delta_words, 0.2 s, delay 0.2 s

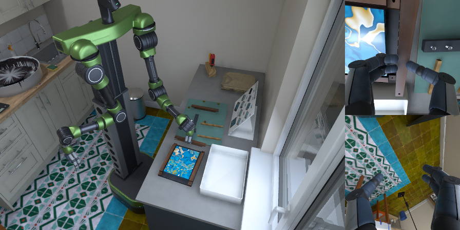R -663 1247 947, 17 94 -29, 75 -32 -58, 84, tips 0 -51 146, 12 50 147, -12 50 147. L 82 1366 1222, 0 100 1, 38 0 92, 14, tips 0 15 129, 12 -16 130, -12 -16 130. Base. Camera 1443, -2 67 74, 100 3 0

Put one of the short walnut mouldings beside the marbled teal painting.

R right 0 open 1t500500500i500500500m500500500 L left 8 down 14 near 18 tipleft 2 close 14t500495497i500505498m500505498 B500500500
